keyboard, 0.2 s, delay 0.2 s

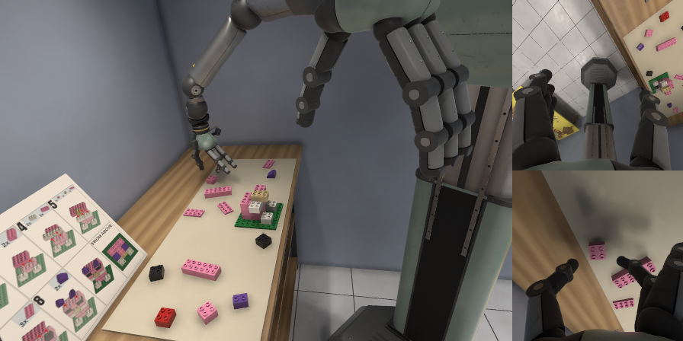R -235 484 984, 0 100 0, 88 0 -48, 58, tips 0 -39 145, 23 102 129, 0 37 146, -23 102 129. L 91 103 263, 0 100 0, -61 0 79, 126, tips 0 76 145, 23 -74 147, 0 -74 147, -23 -74 147. Base. Camera 555, -5 46 88, 99 11 0

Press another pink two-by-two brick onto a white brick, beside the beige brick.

R> a1 f17 q1 x14 thumb 0 7 0 middle 0 -7 0
